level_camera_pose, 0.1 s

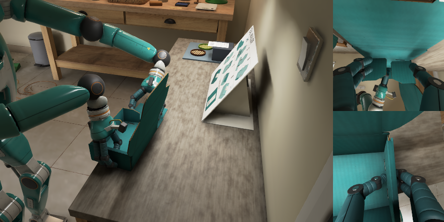R -148 565 549, 20 95 -23, -38 -15 -91, 3, tips 0 -10 142, 12 10 146, -12 10 145. L -72 552 786, -26 62 -74, 94 0 -33, 81, tips 0 55 146, 12 -43 147, -12 -43 147. Base. Camera 1383, 1 57 82, 100 -2 0
R463641387520595477462485409003t500500500i500500500m500500500 L482638447474562426594500467081t500500500i500500500m500500500 B500500500

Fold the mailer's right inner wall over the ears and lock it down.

R462642387519595476462485409000t500519490i500481491m500483492 L482638447474562426594501467069t500490500i500504500m500504500
